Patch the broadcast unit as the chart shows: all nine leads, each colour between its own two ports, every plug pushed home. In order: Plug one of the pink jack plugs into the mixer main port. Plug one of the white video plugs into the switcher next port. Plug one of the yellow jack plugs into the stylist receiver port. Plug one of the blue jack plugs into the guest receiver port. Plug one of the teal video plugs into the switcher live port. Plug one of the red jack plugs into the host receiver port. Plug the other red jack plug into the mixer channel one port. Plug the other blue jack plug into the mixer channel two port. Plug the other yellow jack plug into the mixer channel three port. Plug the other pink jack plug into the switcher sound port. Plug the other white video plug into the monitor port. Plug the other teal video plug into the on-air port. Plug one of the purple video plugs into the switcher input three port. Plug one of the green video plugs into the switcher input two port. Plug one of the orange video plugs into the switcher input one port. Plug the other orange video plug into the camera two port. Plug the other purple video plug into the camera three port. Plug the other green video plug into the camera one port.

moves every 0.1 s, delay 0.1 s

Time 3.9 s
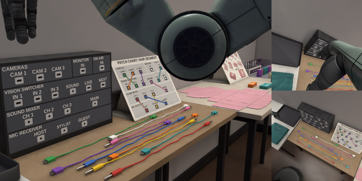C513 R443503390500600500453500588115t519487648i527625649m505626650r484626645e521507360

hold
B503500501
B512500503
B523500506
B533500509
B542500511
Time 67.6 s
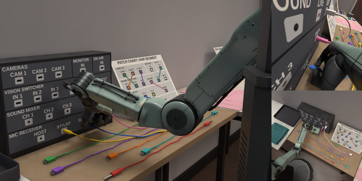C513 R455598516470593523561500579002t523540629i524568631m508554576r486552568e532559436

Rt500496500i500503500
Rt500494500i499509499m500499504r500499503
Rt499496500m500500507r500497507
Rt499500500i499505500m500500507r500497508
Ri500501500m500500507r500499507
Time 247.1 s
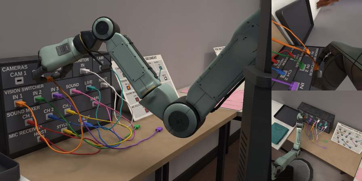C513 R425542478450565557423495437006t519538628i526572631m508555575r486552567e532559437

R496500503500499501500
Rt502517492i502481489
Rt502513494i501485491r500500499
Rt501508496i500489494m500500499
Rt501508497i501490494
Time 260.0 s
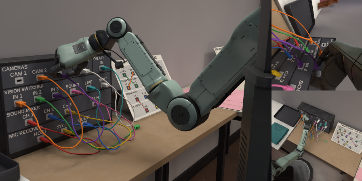C513 R435542494448564556424496435006t523538629i524572631m508554574r487552567e538559445

hold
hold
hold
R501499501500496499500
R501499502501492498500
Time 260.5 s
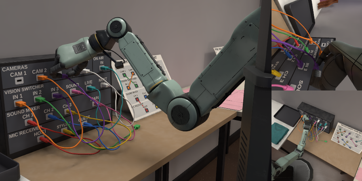C513 R436542494447565555426496433007t523538629i524572631m508555575r487552567e538558445

R501499503501489497500t501511495r500500501
R501500503501488497500t501513494i502489494
R501499503501490497500t501515493i502487493
R501499502500492498500t502517492i503485492
R501499501500496499500t502516492
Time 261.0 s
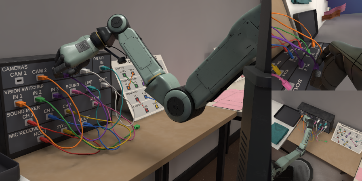C513 R436542495441566546439501421006t522538629i524573631m508555575r486552568e536555451

Rt502511495i502489495r500500499
R500500500t501509496i500491495
hold
hold
hold
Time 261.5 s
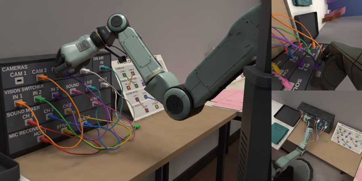C513 R436542495440566545440501420007t522538629i524573630m508555575r487552567e536554452

hold
R498500501499500500500
R496500503498500501500
R496500504
R497500503
R497500502
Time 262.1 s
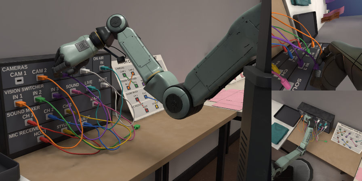C513 R434542496440567544440499420007t522538629i524573630m508555575r487552567e535553453

R497500502
R497500502
R497500503t501512495i502489495r500500501
R496501503t501514494i502488494
R496501504t501516493i503486493
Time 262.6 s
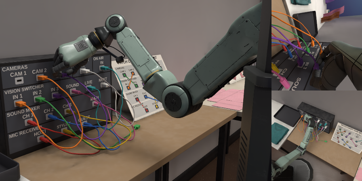C513 R433542497440567544440499420007t523538628i524573630m508555575r487552567e534552453

R496501504t501518492i503484492
R495501504t501519491i503482491
R494502505t501520490i503481490
R494502505
R495502505
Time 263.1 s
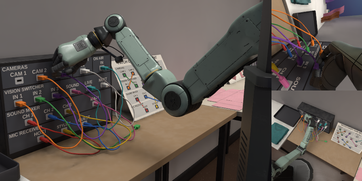C513 R432542498440566544440499420006t523538628i526572630m508555575r486552568e534551454

R495503504
R494503503
hold
hold
R497501501t500510496i498489495
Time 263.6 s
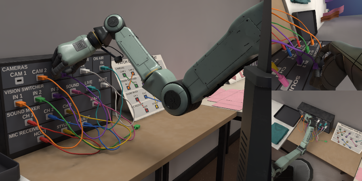C513 R432542498440566544440499420006t524538628i529572630m508555575r486552568e534551454

R500500500t500499500i500499500
R500500500500500500500i501500500
R500500500t500499500i501501500
R503501498
R506502496t500499500i500502500m500500501r500500501
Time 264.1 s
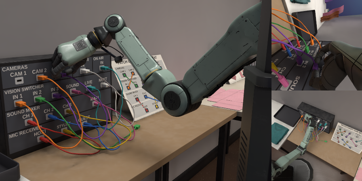C513 R433542498440566544440499420009t524536629i529573631m508555575r486552568e534552454

R510503494t500496501i500504500
R512503492t499502499i497500499m499498514r500496512
R509502494t500510497i496491497m500498511r500497509
R506502496t500517494i498485494m500499504r500499503
R503501498t499500501i497500501m500500504r500500503
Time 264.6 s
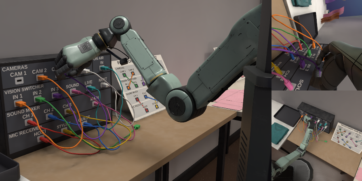C513 R437543495439566544440499420000t523543626i526567628m508553586r487549576e537555451

R501501499t499498503i499503503
Rt500497501i500499501m500500503r500499503
R499500501t501509495i502488495m500500497r500500497
Rt503518490i504480489
R499500501t502517492i503483491m500500496r500500496
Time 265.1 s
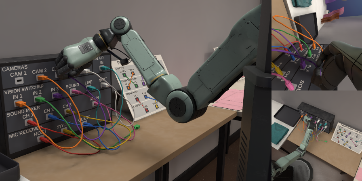C513 R437543494440566544440499420000t523544626i525565628m508552587r487548577e538555451

R499500502m500500496r500500497
R498500503t502518491m500500496r500500497
R497499504t502517491i503484490m500500496r500501497
R495500504m500500496r500501497
R494501505i503484491m500500496r500501497
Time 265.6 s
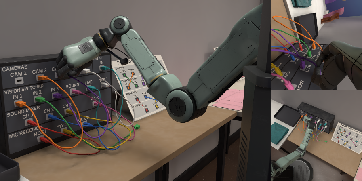C513 R437543494440567544440499420000t523545627i526563628m508552580r487549571e537555451

R492501506r500501497
R492501507m500501498
R491501508m500501498r500501498
R490501508m500502498r500502499
R489501509m500501499
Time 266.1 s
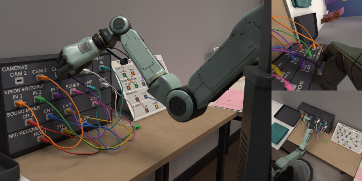C513 R437543494440567544441499420000t523545626i526562628m508554576r487551568e537555451

hold
R489501508
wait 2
R495500504t502515493i503487493m500500501r500499500
R499500500t500505498i500499498m500498504r500498505
R499500500t499493501i498513501m500500507r500499507
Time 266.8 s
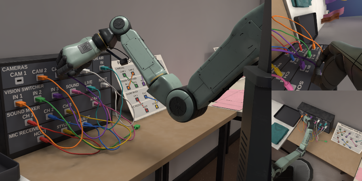C513 R437543494439566544440499420000t523544627i526562628m508554576r487552568e537556451

R500500500t499489502i497517502m500499508r500498510
R500499499t500487503i498517503r500498508
R501498499t500493501i499508501m500500503
R504493497t500498500i500502500m500500505
R508487495i500499500
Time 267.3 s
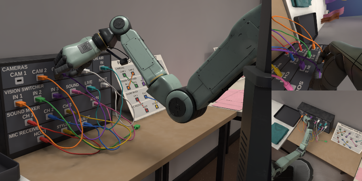C513 R437543494440566544440499420015t522533629i523581630m508553585r487548580e537555451

R515487493500502500500
R524491492500504500500
R534500494500508500500
R542508497499513500500
R546515501499515500500
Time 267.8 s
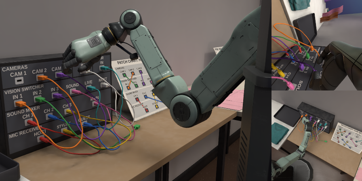C513 R448538490443566548435499424014t522533628i523580630m508553589r487548580e542559448

R546519504500516500500
R543522506500516500500
R542524508500517500500
R540526511500518500500
R538527513500518500500
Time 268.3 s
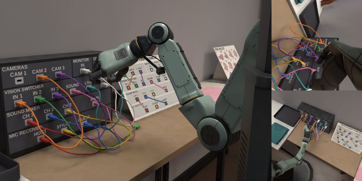C513 R476550494461566564413497450014t522533628i523580630m508553589r487548580e564574432

R535528515501518500500
R531528516501518501500
R526528518501518500500
R523529521501518500500
R518530523501518500500
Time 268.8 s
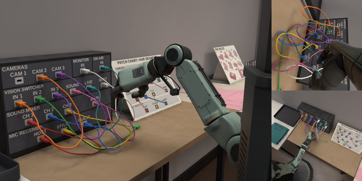C513 R494566504484566573402496482014t522533628i523580630m508553589r487548580e578578418

R514531525501518500500
R509532527501518500500
R504533529502518500500
R498533530502517500500
R493533530501516500500
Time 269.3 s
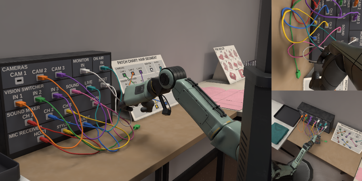C513 R501582517507565575401496514014t522533628i523580630m508553589r487548580e579579415

R492530523501512500500
R492525514501506499500
R495514507501502500500
hold
R500501500500500500500
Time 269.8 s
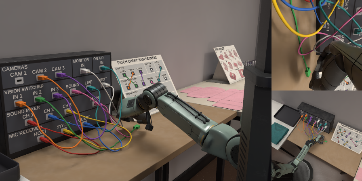C513 R499596528521564573405495532014t522533628i523580630m508553589r487548580e574578419

R500500500
Ri500499500
hold
hold
hold
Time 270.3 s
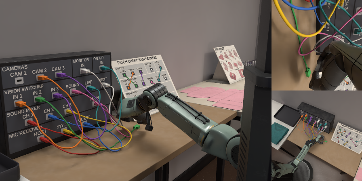C513 R499595528521564573405495532014t522533628i523579630m508553589r487548580e574578419

R503505510
R506510519
R506513519
R504514514
R502514508
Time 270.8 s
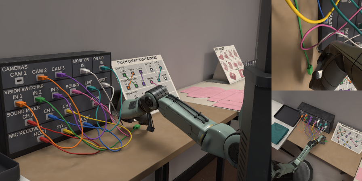C513 R501600534522565573405496532014t522533628i523579630m508553589r487548580e573577422

R501512503t500501500i500498500
R501508501t500505500i500495500
R500504500
Ri500495500
R500501500i501495500
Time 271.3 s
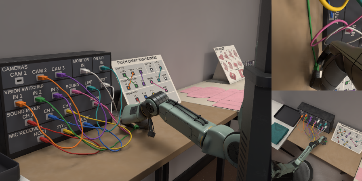C513 R501605536522564573405495532008t522536628i524575631m508553589r487548580e574577422

R500501500t501500499i501497498r500500499
Rt502507497i502491496m500500497r500500497
Rt502513494i502486493m500500496r500500496
Rt502514494r500500496
R500500500t502514494i502486493m500500496r500500496
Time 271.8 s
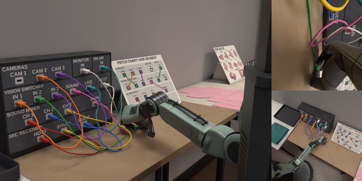C513 R501605536521565573405495532006t522537628i524572630m508553587r487548577e574577422

Rt502515494m500500496r500500497
Rt502513495i502487494m500500496r500500497
Rt502509497i502491497m500500496r500501497
R501499499t502508497i502492497m500500496r500501497
R505491495t502510496i502491496r500501497
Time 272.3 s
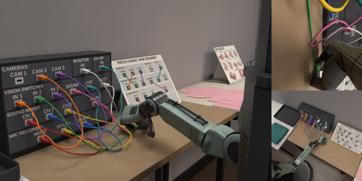C513 R501604536521565573405495532006t522537629i524572631m508553580r487549571e574577422

R509483489i501490495m500501497r500501497
R516481476500500499500
R520482463501499498500t502512495i502488494m500501498r500502499
R518481456502499498500i502489495r500502499
R512479453502499497500t502514494i503487494
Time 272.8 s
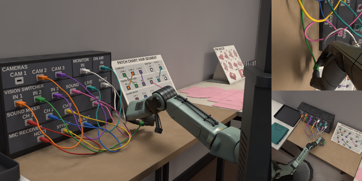C513 R509596523521563574405497530007t522537629i524572631m508554576r487551568e583579411

R506477452502498497500t502516493i503486493
R502477452502497497500t502518492i503484491
R498476452502496497500t502520491i502482490
R494476453502496497500t503521489i502480488
R489476454502495498500t503521489i501480488
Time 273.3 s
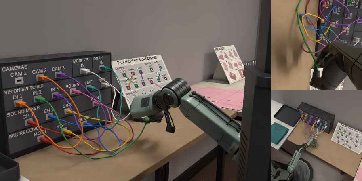C513 R511584499520559578403500525006t521538629i527572631m508554576r487552567e593579402

R485476455501494498500
R481475457501493498500
R477475459501492499500
R472476461500491499500
R468476464500490499500
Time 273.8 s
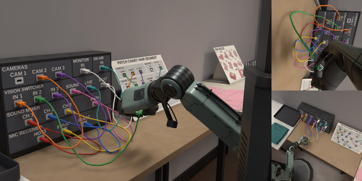C513 R500569472510556582401502511006t520538629i525572631m508554576r487552567e593579406

R464476468500489499500
R461477472499488500500
R458478476498487500500
R455479481498486500500
R453480486498485501500
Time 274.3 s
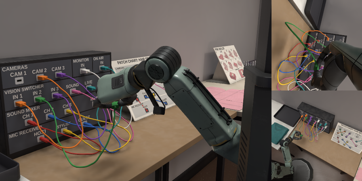C513 R479556456492556582401503488006t520538629i525572632m508554576r487552567e572578409

R452481490497485501500
R450482495497485501500
R449484499497485501500
R449486504496485501500
R449487508496484501500
